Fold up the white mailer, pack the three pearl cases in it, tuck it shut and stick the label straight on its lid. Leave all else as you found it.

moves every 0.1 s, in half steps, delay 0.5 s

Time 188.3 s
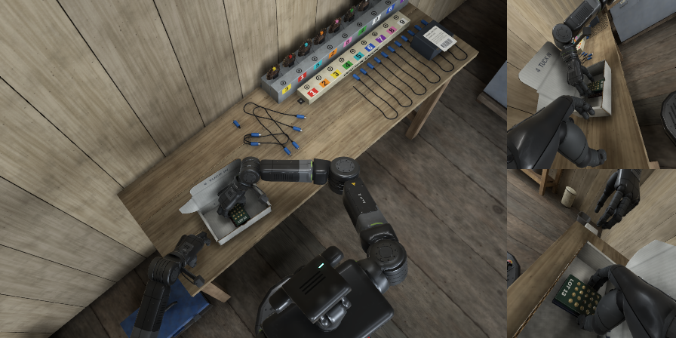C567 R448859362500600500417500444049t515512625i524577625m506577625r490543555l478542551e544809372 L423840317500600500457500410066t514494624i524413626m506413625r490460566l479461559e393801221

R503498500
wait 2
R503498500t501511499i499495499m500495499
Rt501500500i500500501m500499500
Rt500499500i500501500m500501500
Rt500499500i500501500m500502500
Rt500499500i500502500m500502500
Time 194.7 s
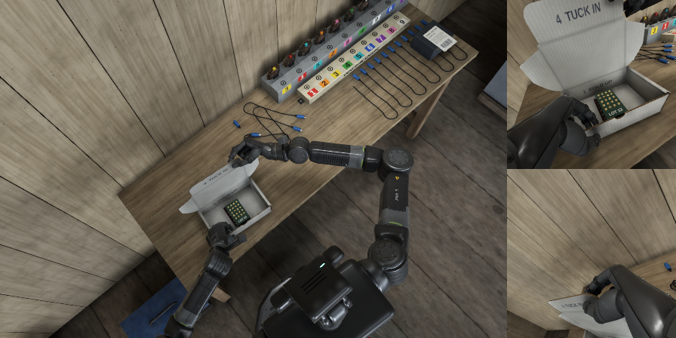C567 R454809386420520444444504583004t515536624i524552625m506557625r490540566l478539560e582800375 L446857338530593521556501417010t515467624i524441625m506442625r490460567l479461559e406828240

R506500482549500535500t505538479i494480490m498484490r500500497l501500497 Lt500493497i499502498m500503498r500500499
R507500484554500539500i493479489r500500497 Lt501486494i498506497m499506496r500500497l500499498
R509502485555500540500m497486492r500500497l501500497 Lt502482492i498508496m499509495l501500497
R512504486559500542500i493478489r500500497 L503508497t501483493r500500497l501499497
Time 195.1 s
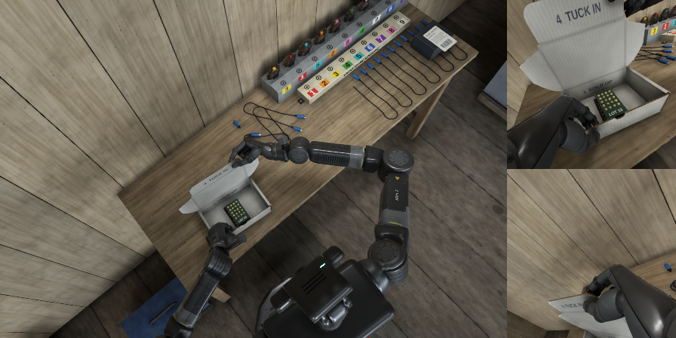C567 R454809386419521445444502583000t515538624i524552625m506552625r490540566l478539559e582800375 L446857338530593522556501417002t515463624i524446625m506447625r490460566l479461559e406828240

R515508483565500545500t504537478m498488492r500500497l500500498 Li498508497r500500497
R516512482569502547500t502537478i492476487m498489493l500500498e406604386 Lr500500497l500500497
R516520482574502551500t501537479i492474486m498490494r500501497l500501498e402570404 Lr500500497l500500498
R515526483579500554500t499536479m499492495e401540431 Lr500500497l500500498
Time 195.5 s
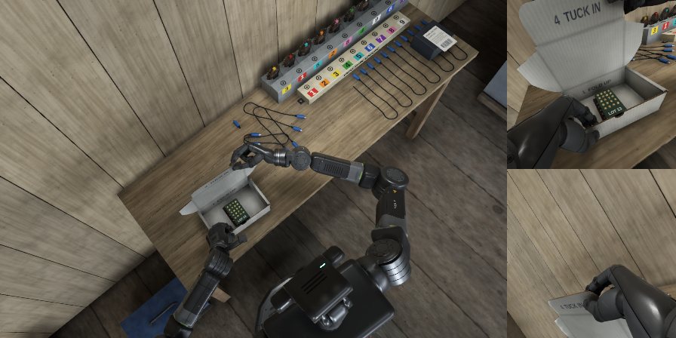C567 R455809384415520450447466577000t516539624i525552626m507550623r490540562l479539556e581820367 L446857338529593522556501417000t516461623i523447625m506447625r490460564l479461558e405828240

R512534486581500556500t497535480i491471485m499494497l500501499e405514461
R508540488582500554500t495533481i491468483r499501499l500501499 Lt501484494r500499497l500499498
R505542493578500553500t494531482
R503542497576500549500t493531482m500491495r499501499l500501499
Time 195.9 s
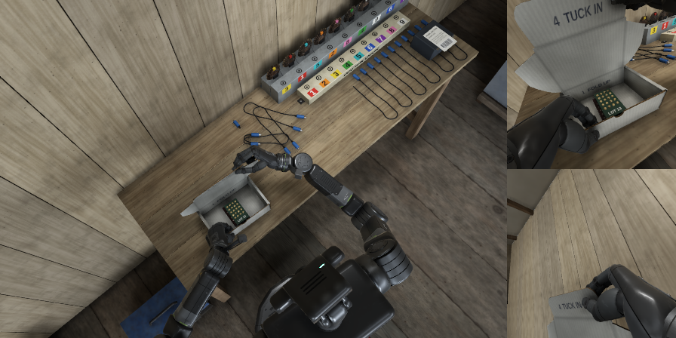C567 R457810381410514458463425555000t521540623i525555627m506547622r490540559l479539553e567846345 L446857338530593521556501417000t516460623i523447625m507448624r490460561l479460555e405828240

R500536503570498546500 Li499509496r499499499l500499498
R498532504564498541500i491470484m501488493r500501499
R499522506547498529500m503487492
R500512503529498517500 Li498508497r500498499
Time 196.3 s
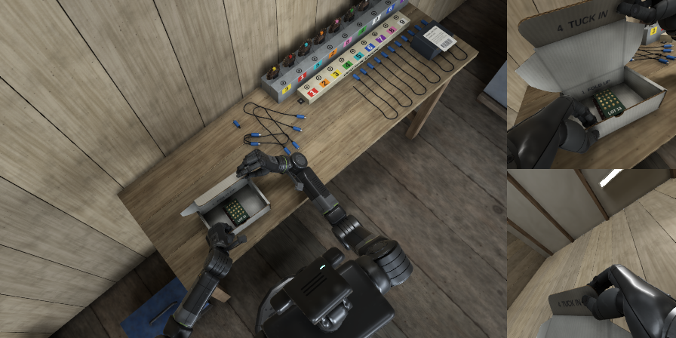C567 R460815378407501463495401509000t522544623i525557627m505549623r490541557l479541552e550851336 L446857338530593522556501417000t516460623i523447625m507447625r490459558l479459554e405828240

R500504503515498506500t495532481r500501500
Rm500488493
hold
R501500502t494533481m499489494
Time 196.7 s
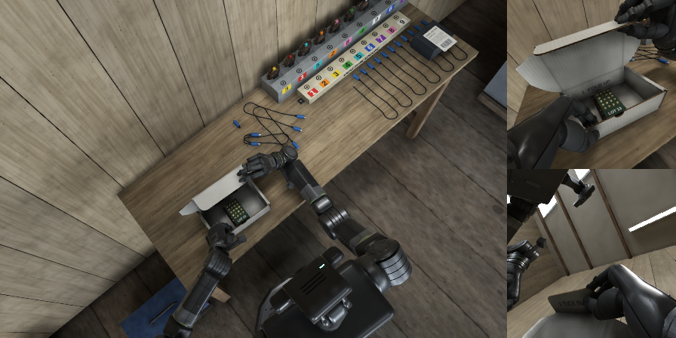C567 R459821377408490462524409467000t519542623i525555627m503550624r490542556l478542551e539843343 L446857338530593522556501417000t516460624i524447625m507448624r490458557l478458552e405828240

Rt494534480i492473485m497491495
R501500502499500496500t497528485i493478489m497493496 Lt500487495i498506497m499507497
R501494502486500486500t498511496i498491497m499497499 L505506496t500495498i499502499m500503499
R503488500469498474500t501499500i501500500m502500500e531534475 L505504496t500501500i500499500m500499500
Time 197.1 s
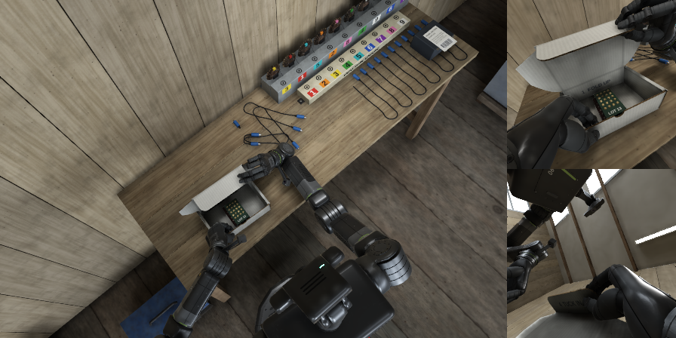C567 R459821378409488460529413460000t519541623i525554626m507550624r490543556l478542551e535839347 L446857338530593522556501417000t516460624i524447625m507448624r490457556l478458552e405828240

R503482500457498465500t501499500i500501500m502501500e542544463 L505502496t500501500i500499500m500499500
R503480497453498464500t500498499i499501499m501501499e546542461 L505500496t500502500i500498500m500498500
R502480499451500465500t499498500i499501499m501501499e544536462 L506496498t500502500i500498500m500498500
R500480500448500465500t499495500i500505499m501505499r500499501l500500501e545532466 L503488497t500505500i500494500m500494500r500501501l500500501
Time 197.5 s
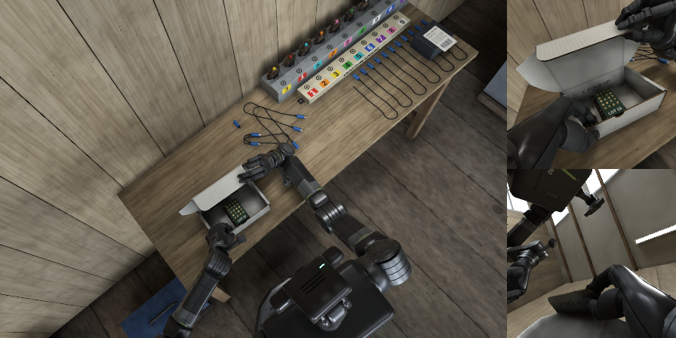C567 R459822377409488461528413460000t518541624i525554626m506551624r490543556l478542551e536839347 L446857338530593522556501417000t516460624i524447625m507448625r490457556l478458552e405828240

R498478501448500465500t498489501i500511499m500512500r500498503l500499504e548526474 L499458498t499511500i500489500m500486499r500502504l501502503
R500476503447498463500t497486501i499516499m498518500r500497504l500499503 L487422497502498496500t499512500i500488500m500487500r500501503l500501503
R509474511441498458500t497490501i498513498m497514501r500499506l501498505 L462410492508500491500r500501506l501502505
R520474522435500455500i498504499m498505500r500499504l500500503 L435422483510500484500t500504501
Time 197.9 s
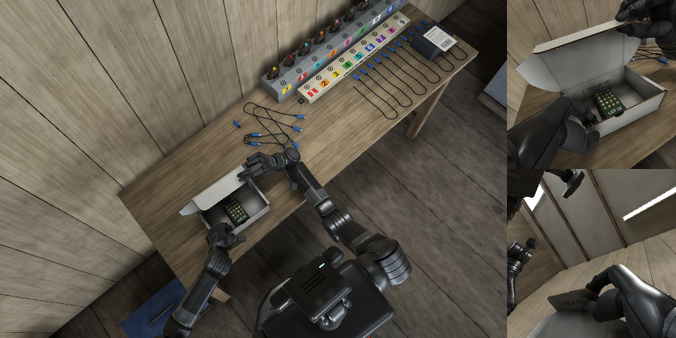C567 R460819378408496462510402486001t520539623i525557626m509554625r490543556l478542551e542846341 L446857338531593521556500417003t516463624i524444625m507445625r490457556l478458552e405828240

R544478539446502461500i499498501m499499501l500500503 L412440476514500479500r500500502l501501504
R565484553463502473500i500496501r500500502l500500502 L403448475517500476500r500500502l500500502
R578494565469506471500t499500500r500500502e600466545 L402456474517500476500r500500502
R577500574465512459500r500500502e624442559 L400456475517500476500l500500501
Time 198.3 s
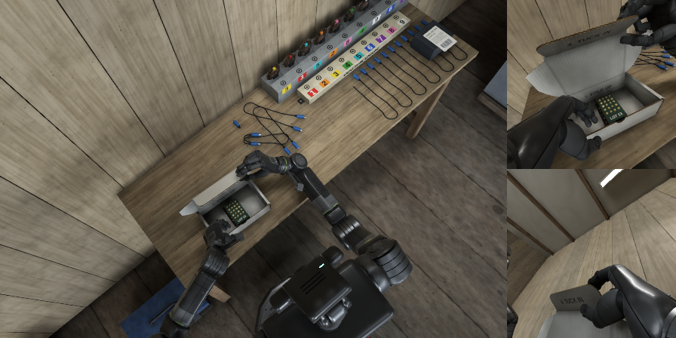C567 R459816378408505461487403519028t517527624i525571625m508569624r490540560l478541554e551851336 L445848337533592522557500418026t515474624i524433625m507432625r490458559l478460554e404825241

R565506571457516447500r500500502l501500501e640408575 L399454483517500473500r500500502
R550510562454516440500e632376584 L401456495519500472500
R526520546451514436500l501499501 L409464524519498469500r500501501
R505528532450512435500 L423472554518498468500
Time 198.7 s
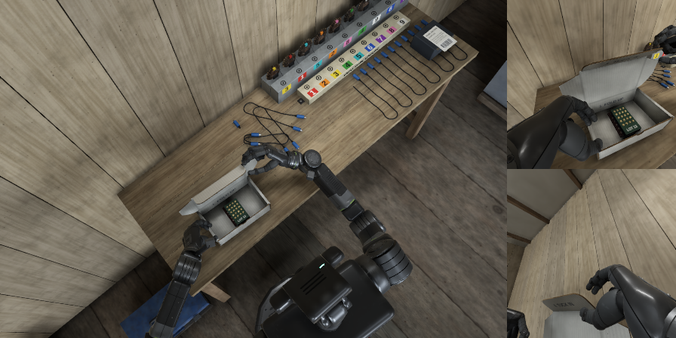C567 R468813386410513459467419548032t516524625i523571625m507571625r490540564l478540558e566850339 L430837334544584530556500417031t515476625i524431625m507430625r490459563l479461559e398815228

R487536518449510436500 L439480580516500466500
R478538515449508436500 L449486590513500469500
R483530508464506455500 L469492566509500480500
R493512503484504477500
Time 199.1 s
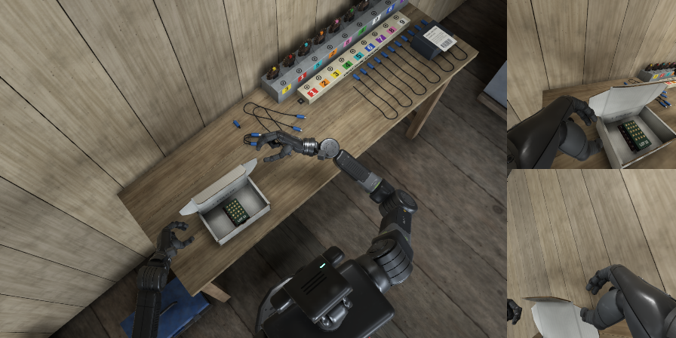C567 R479815398414533461449450570031t515524625i524570625m507570626r490540566l479540559e589835352 L411828332558572539556500417031t515476625i524431625m507430625r490459566l479461560e396806215

hold
hold
R502496496500500500500 L503498497
hold
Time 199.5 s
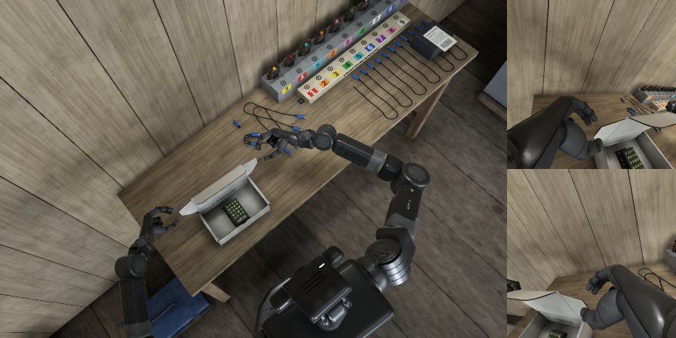C567 R477823402429551452443497582031t515524625i524570625m507570626r490540566l479539560e595812366 L400824346571554545556496417031t515476625i524431625m507430625r490460566l479461560e397813227

hold
hold
hold
R505496496
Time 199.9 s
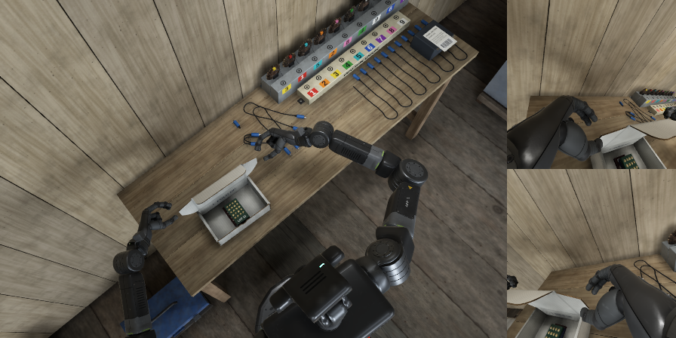C567 R477824402431553451444503583031t515524625i524570625m507570626r490540566l479539560e593809368 L399824348572553546556496417031t515476625i524431625m507430625r490460566l479461560e397814231

hold
hold
hold
R476514483505496503500t500503500i500498500m500497500 L525514503507496505500t500496499i500501500m499502500
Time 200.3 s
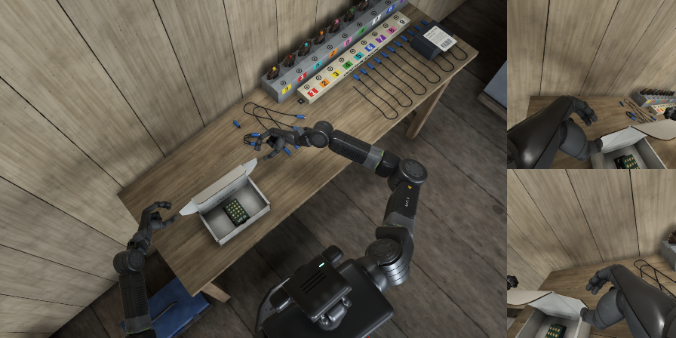C567 R477824402431553451444504583031t515524625i524570625m507570626r490540566l479539560e593809368 L399824349572553546556496417031t515476625i524431625m507430625r490460566l479461560e397814231

R452528469511492507500t500506500i500495500m500494500 L546528506512492508500t500494499i500504500m499504500
R446536461509492508500t500506500 L554534510511492507500t500494500m500504500e510516484
R462524472t500506500i500495500m500494500 L538522513i500504500m500504500e504510499
R482512484t500505500i500495500m500494500 L522510511t500497500i500504500m500504500
Rt500505500i500495500m500494500 Lt500496500i500504500m500504500
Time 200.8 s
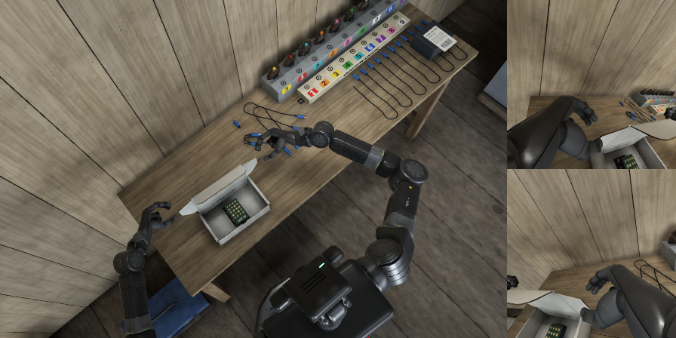C567 R477824402431553451444504583031t515524625i524570625m507570626r490540566l479539560e593809368 L399824349571553546556496417031t515476625i524431625m507430625r490460566l479461560e397814231

Rt500505500i500495500m500494500 Lt500496500i500504500m500504500
Rt500506500i500495500m500494500 Lt500496500i500504500m500504500
Rt500506500i500495500m500494500 Lt500496500i500504500m500504500
Rt500506500i500495500m500494500 Lt500496500i500505500m500504500
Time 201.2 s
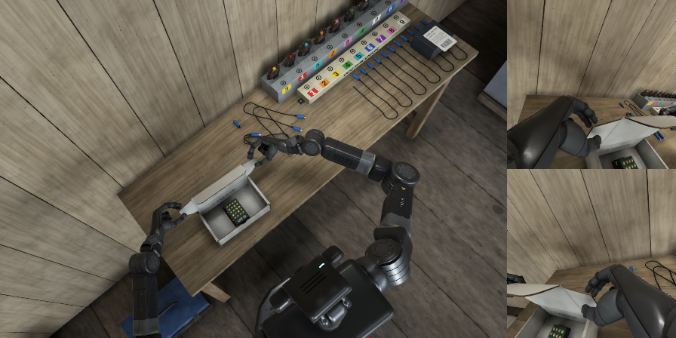C567 R469829397431553450441498580019t515530625i524565625m507564626r490540566l479539560e588814368 L407829351567553552560503420020t515470624i524435625m506435625r490460566l479461560e398817229

Rt500505499i500494500m500499499 Lt500496500i500505500m500505500
Rt500503499i500497500m499497499 Lt500496500i500505500m500505500
Rt501518493i498493497m499490495r500500499l500500499 Lt500495500i499505500m500505500
R502500499500504500500t504532484i496486493m498483491r500500497l500500497 Lt500499500i499501500m500501500
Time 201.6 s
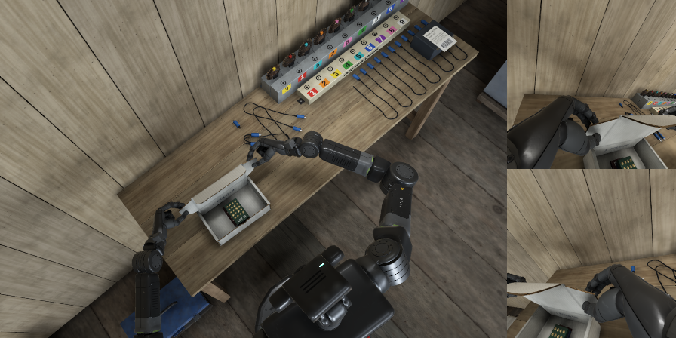C567 R468830396431553451441498580006t515536625i524559626m507557626r490540566l479539560e588814368 L408830352567553552560503420011t515466624i524440625m506440625r490460566l479461560e399817230

R505500496500518500500t506542475i495481490m498479487 Lt500491497i499503498m500503498r500500499l500500499
R507500492498532501500i496482490r500500497l501500497 Lt501484493i498507497m499506496r500500497l501500497
R509500485498540504500r500500497l501501497e525522477 Lt502480491i498509496m499509495
R509502480498546507500m498478487e511566456 Lt502482492i498510496r500500497l501499497
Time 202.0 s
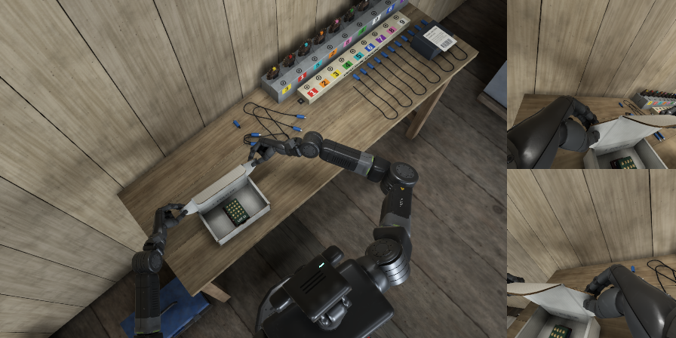C567 R468830396431553451441498580000t515539625i524554626m507555626r490540566l479539560e588814368 L408830352567553552560503420002t515461625i524445626m506445625r490460566l479461560e399817230

R510502477496552508500t506540477i495482491r500500497l500500498e494600438 Lt502482492i498511496m500510495r500500497l501500498
R510502477496556508500t506539477m498478486r500500497l500500498e476612429 Ll500500498
R507502471496564508500e452620418 Li497509496r500500497l500500498
R505502465498572510500e424622402
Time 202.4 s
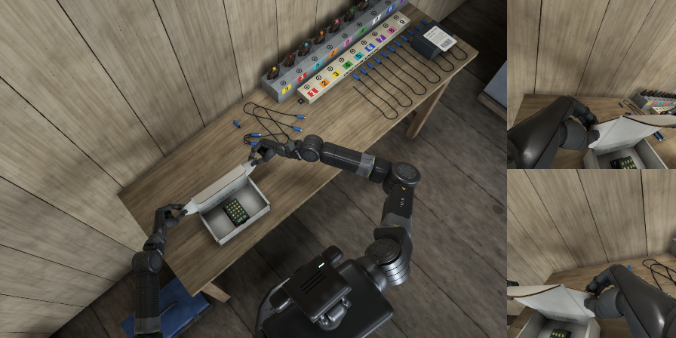C567 R468830396426553457449498586000t515542624i524553625m506553626r490540563l479539557e590814367 L408830352567553552560503420000t515460624i524446625m506446625r490460565l479461558e399817230

R503502459499580511500m497476485r500501498l500501499e399618391 Lt502481492r500499497l500499498
R500502459500580513500e380600389
R493500459500578513500e369578395
R489500460500576510500r499501499l500501499e365548416 Lr499499499l500499498
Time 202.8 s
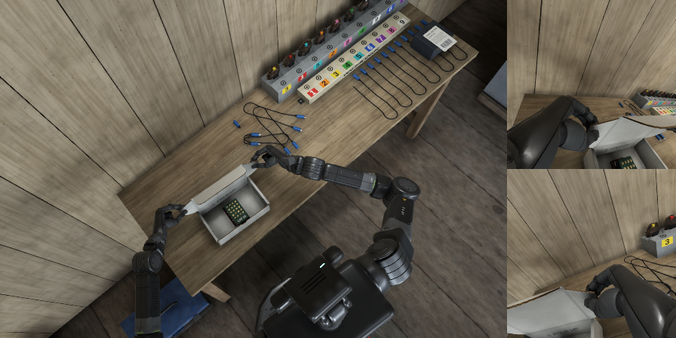C567 R470830393415549482477497597000t515542624i524553625m507554626r490540559l479540554e590828358 L408830352567553552560502420000t516460624i524447625m507447625r490460561l479461555e399817230

R483500463502576509500e370520443
R478500464502574509500e371504455 L503498500500498500500
R478500469503564507500r500502499e383494460 L506500498502484499500r500499499
R480500475502552506500e404486477 L511502494502468496500
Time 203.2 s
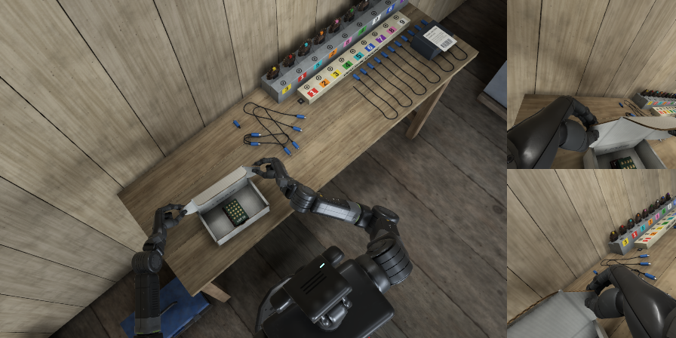C567 R470830388413543523525497597000t514543624i523553625m507555627r490540557l479541552e574849340 L408830351567553552560503420000t515460624i523447625m508447625r490459558l479460553e399817230

R482498481504542505500e425478496 L520502489503456495500e526540472
R486496486503530503500e445478508 L524500488506448495500e556586483
R490498490501520502500e462482507 L526500487506444495500e583616498
R497498500498500501500e494494512 L526502484506438495500
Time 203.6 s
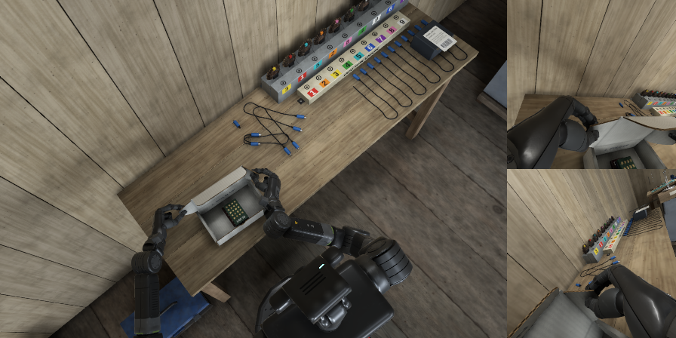C567 R469830383431537562567499574000t514543624i523553625m507555626r490541556l478542551e551855328 L408830351567553552560503420000t515460624i523447625m508447625r490459557l478459551e399817229

R509498508496468498500e553508527 L530502483508430494500
R522498521493438495500e610514545 L537504486509422495500i499508497m497512494r500499499
R528498526494420492500e644510548 L541500487510418497500
R527496530497418493500e647496551 L545500492510420497500t504483493m498514493
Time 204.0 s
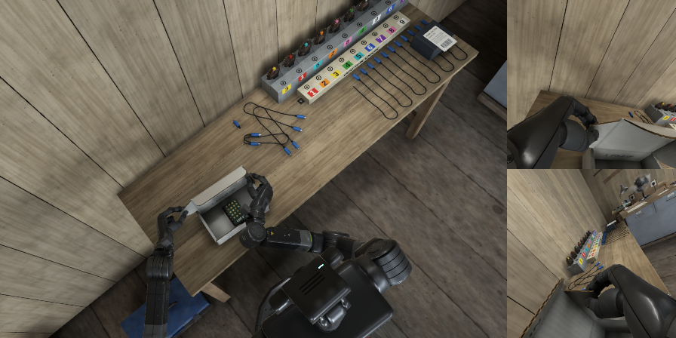C567 R466830380451534581586500552000t514543624i523554625m507554626r490543556l478542551e536852325 L409830350554550568577503437000t515459624i523447625m508446625r490458556l478459551e403824225

R520496528497420493500e643476560 L543502496510422497500e624550590
R513496528499424493500e636454570 L542504502509422498500e579520595
R507494528499430493500e621438574 L539502507508424501500e549498602
R504496525499444496500e596438562 L538500513510428502500e555492607
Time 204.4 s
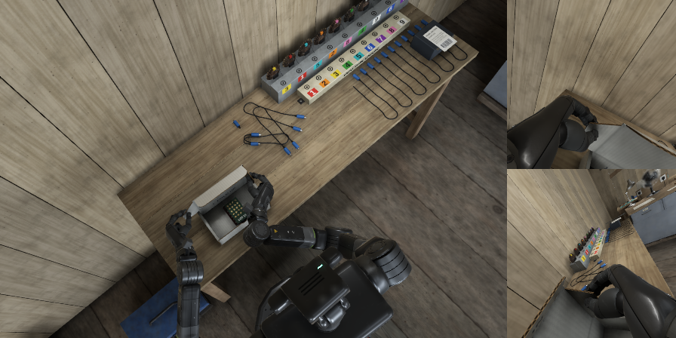C567 R467831381441536572577500563000t515542624i523554625m507554626r490543556l478542551e544852330 L412830348522545586597502474000t514458623i523447625m507444626r490458556l478459551e423846230

R503496513497466497500 L535500515510434502500t506483494e566486604
L531500516507442502500e551480592
L523500512504458502500e525478570
L512498508503476500500e505482545
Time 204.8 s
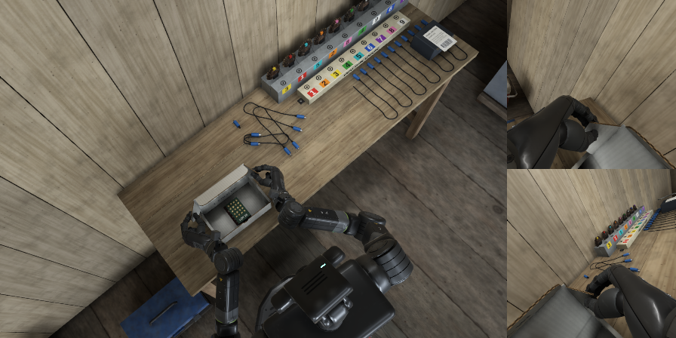C567 R470830385416542534537498593000t515542624i523554625m507553626r490543556l478542551e570849341 L418830347478540589597501524000t514458623i524447625m505444626r490457556l478459551e446857246

hold
L500498500
hold
hold
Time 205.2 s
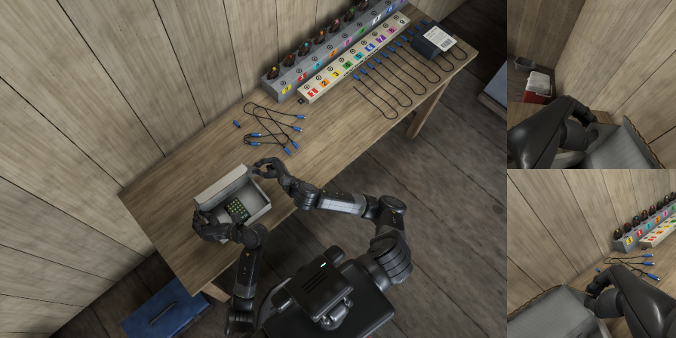C567 R471830388411544511512498599000t515542624i523554625m507553625r490543556l478542551e583840349 L423830349442535574579500562000t514458624i524447625m505445625r490457556l478459551e456854264

Rt504525489i497488495m498486493 L487500490497526500500t503489496i498505498m500507496
Rt501505499i500498499m500497499 L473500483496554498500t500498500i500501500m500501500
Rt500499500i500501500m500501500 L461498477493574498500t500501500i500499500m500499500e408514382
Rt500499499i500502500m500502500 L461498480492580496500t500501500i500499500m500499500e391496377
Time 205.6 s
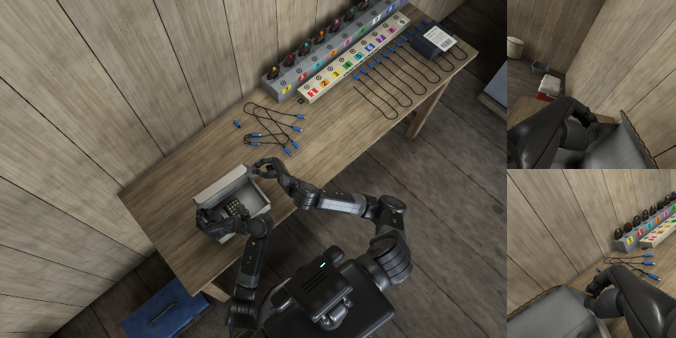C567 R471830388411544511512498599000t515542624i523554625m507553625r490543556l478542551e583840349 L425830350435534568572499570000t515459624i524447625m505445625r490457556l478459551e457852270

Rt500499499i500502500m500502500 L462498487490582500500t500502499i500498499m500499499e381474378
R502498499500502500500t500499500i500502500m499502500 L466496489490580500500t500503500i500498500m500498500e378454380
R515490493501508502500t500493500i500507500m500507500r500498502l500499501 L471488480493568501500t500508500i500493500m500493500r500502502l500501501e387440388
R530484489500510503500t500488500i500512500m499512499r500499503l500499503 L474480467494558499500t500513500i500488500m500488500r500501503l500501503
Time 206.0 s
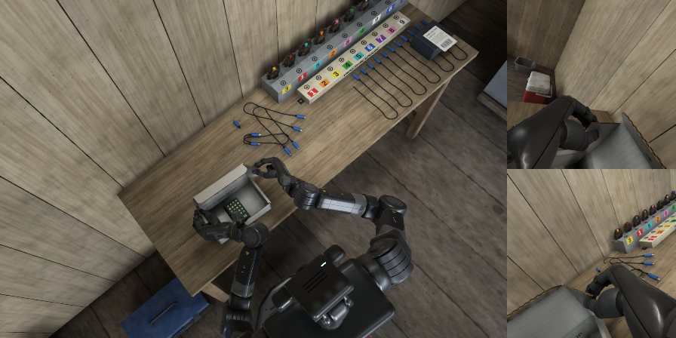C567 R471830388411544511512498599000t515540625i523554625m508553626r490543556l478542551e583840349 L422830349450536579584500554000t515460624i525446626m506444626r490457556l478459551e452854263

R542482502500490500500t500484500i500516500m499515499r500498507 L460482463496562501500t500517500i499484500m500484500r500500505l501502506
R548484521500464497500t500483500i500517500m499516500l501499505 L445484467497572503500t500518500i499482500m500483500r500501506
R534488532502456499500t500484500i500516500m500515500r500499503 L442492482498562501500t500515500i500485500m501487500r500501503
R517496530500464500500i500509500r500500502l500500503 L454496501502546499500i500491500r500500502l500500502
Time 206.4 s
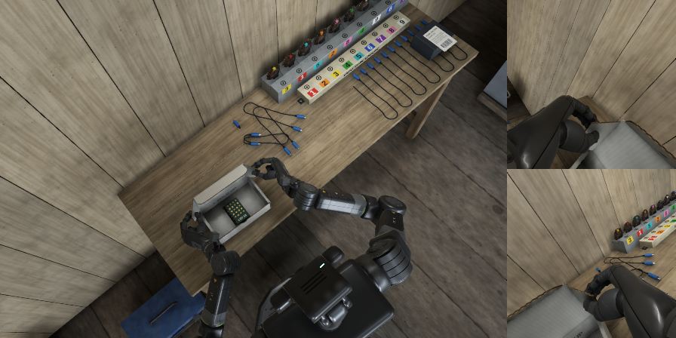C567 R471830387411544512512498599004t515538625i523557625m507557626r490543556l478542551e583840349 L417830347495542591600502505005t515462624i525443625m506442626r490457556l478459551e431851241

R503504526498474501500r500500502l500500502 L467508514502534499500r500500502l500500502
R500506526498478501500 L470510517502530499500
R499506524498478501500r500500502 L471510515502528499500r500500502l500500502
R499506524501478502500r500500502l500500501 L471510515502528499500r500500502e458416518
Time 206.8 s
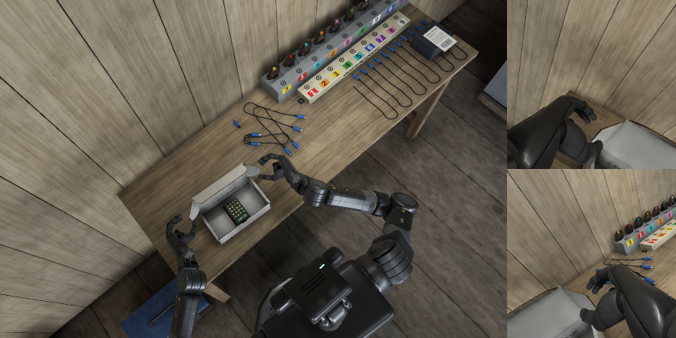C567 R478827388411545503502498600040t515520625i523576625m506575625r490540562l478540556e591836350 L411828341531545584593502464044t515482624i524424626m506423626r490459562l479461556e411833219

R498506522501478502500 L474508516502526499500e462422526
R496506521500482500500 L478504520502520499500r500501501e471442531
R495504517498482501500l501499501 L484504525502516499500
R495504517498484501500e497450528 L489502527502516499500
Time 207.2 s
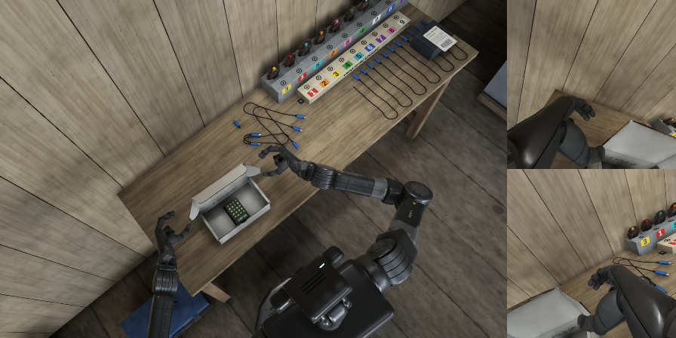C567 R479828392411544487484498599055t515512625i523582625m506582625r490540564l478540558e600825355 L406829342550543575583502444055t514488624i524418625m507418626r490459564l479461558e401817214

R494504515498482501500e494446528 L493502526502516499500e503524536
R495504517500482500500e490444529 L494502525502518499500e506530536
R497504518500484500500 L493500526503518500500e506530539
R498506520500486500500 L492502525502516499500e508534542
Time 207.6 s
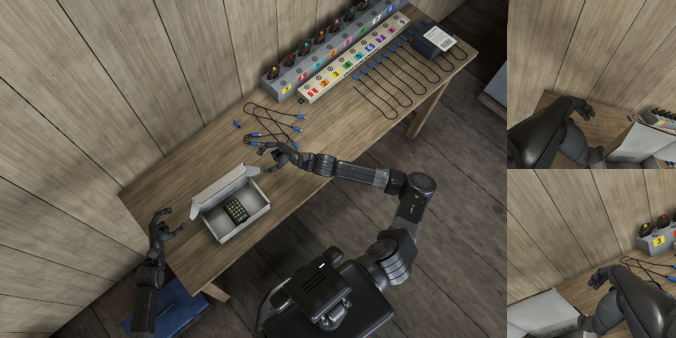C567 R478829396413543475471498596055t515511625i523582625m506582625r490540566l478540559e601817360 L402831346561542567573502432056t514488624i524418625m507418626r490460566l478461560e395804218

R484506525501480502500 L495500519500514500500
R458504531500470503500 L499498511500508500500
R444502530499464506500
R457498517499474506500
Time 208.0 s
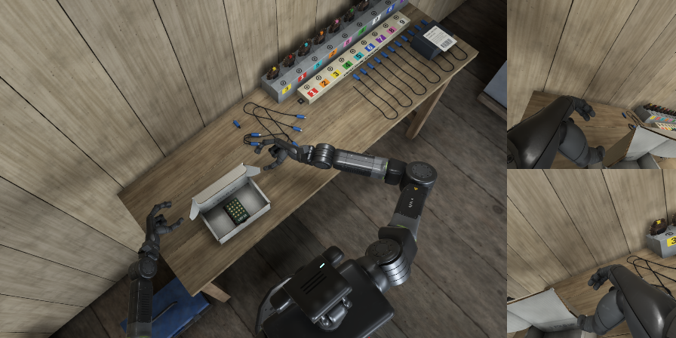C567 R477830399417543465460498592055t515511625i523582625m506582625r490540566l479539560e600808365 L400831351568541560565502424056t514488624i524418625m507418626r490460566l478461560e395807225

hold
L502496496
hold
hold
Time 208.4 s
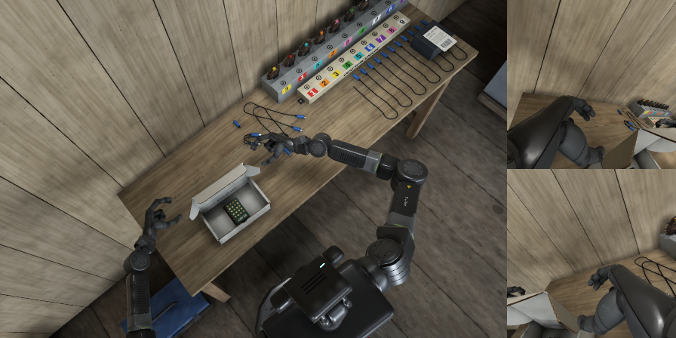C567 R472832404422542453448498585055t515511625i523582625m506582625r490540566l479539560e594809368 L399832354573541555559502419056t514488624i524418625m507418626r490460566l478461560e396812232

hold
R500500500
R500500500 L500498500
hold
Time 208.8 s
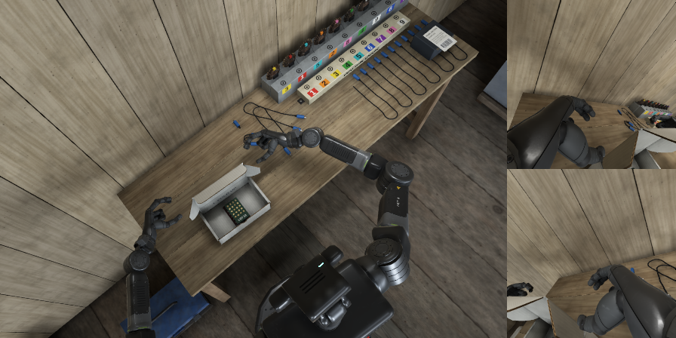C567 R469832405426540447441497580055t515511625i523582625m506582625r490540566l479539560e585814369 L399832354573540555559502420056t514488624i524418625m507418626r490460566l478461560e396812231

hold
R491498463t500501500i500499500m500499500e511490501 L544500503501500502500t501498500i500501500m500501500
R483500431501500502500t500505500i500495500m500495500e518488501 L581500504504500502500t501495500i500505500m500505500
R480500418e520484502 L597500502t500495500
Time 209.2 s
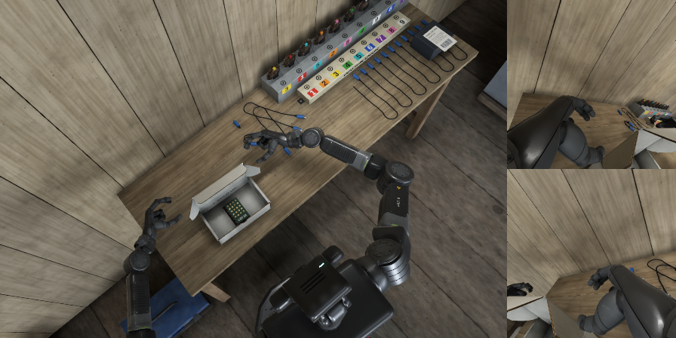C567 R468832405426540447441497581055t515511625i523582625m506582625r490540566l479539560e585814369 L399832354573540555559502420056t514488624i524418625m507418626r490460566l478461560e396812231

R485498433t500505500i500495500m500495500 L576498498t500495500i500505500m500505500
R479498445t500504500i500495500m500495500 L559500504t500496501i500505500m500506500
R472500453t501504500i500495500m500495500 L551500513i500505500m500505500
R468500464t501504500i500495500m500495500 L545498520t501497500i500505500m500506500
R467498472t501504500i500495500m500495500 L538498526t501496500i500505500m500506500
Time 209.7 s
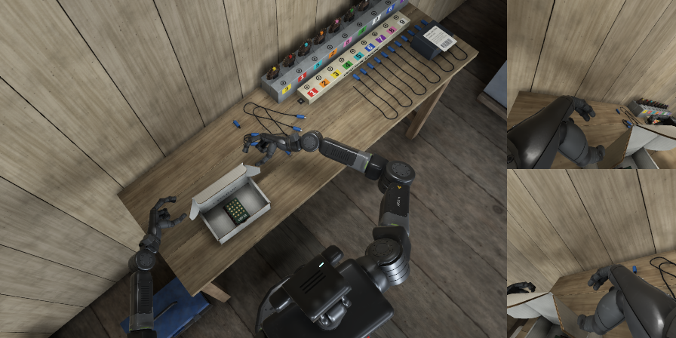C567 R467832400426541447441497581053t515513625i523581625m506580625r490540566l479539560e586813369 L405832355573540555559503420052t515487624i524419626m507419626r490460566l478461560e396811231

R467496481t501504500i500495500m500495500 L530496527t501495500i500506500m500506500
R470496488t501499500i500495500m500495500 L518498526t501501500i500506500m500506500
R473498496i500495500m500495500 L510498522i500506500m500506500e499494527
R478498498i500495500m500495500 L508498519i500506500m500506500
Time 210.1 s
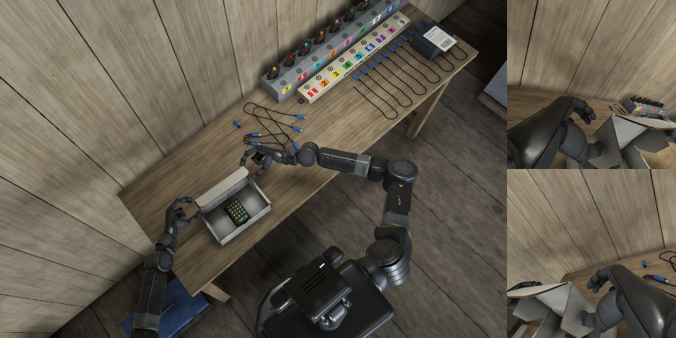C567 R463832389425540447441496581039t514520624i523574625m506574625r490540566l479539560e587810370 L417832355573540556560504420038t514480625i524426626m507427626r490460566l478461560e394807231

R483498501i500495500m500495500 L504496517i500506500m500506500
R486498501i500495500m500495500 L503498516t501499500i500502500m500501500
R490498503i500495500m500495500 L502498512t502490499i499503499m500502499r500500499l501500499
R493498501m500495500 L501498507t502483497i499506498m499506497r500500497l501500497
